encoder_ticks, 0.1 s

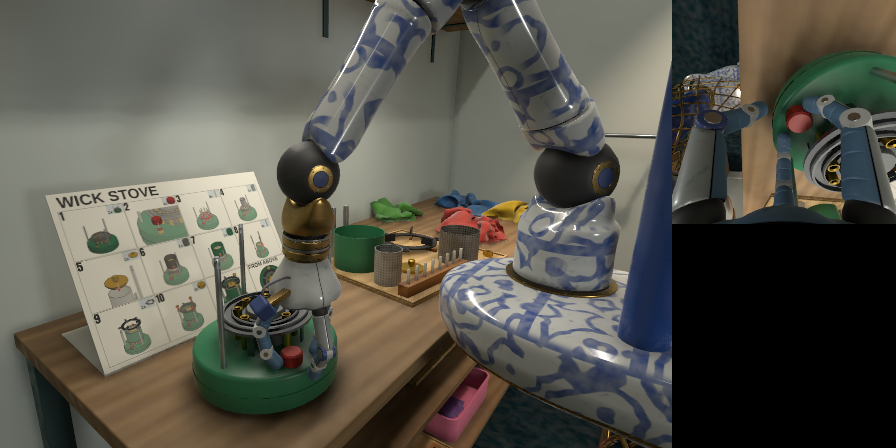R joints -56 32 3 114 -8 32 84, 293 354 77, 5 -1 -100, 94 -32 5, 47, tips 0 -29 146, 31 14 147, -26 15 146. Torso joints 574. Base. Camera -51 717 394, 60 -76 -25, -78 -63 1
1412,2417,2081,3350,1951,2416,3009,47,0,-29,146,31,14,147,-26,15,146,574,0,0,2048

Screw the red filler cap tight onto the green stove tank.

1406,2430,2080,3324,1953,2429,3014,47,0,-29,146,27,21,147,-26,15,146,574,0,0,2048
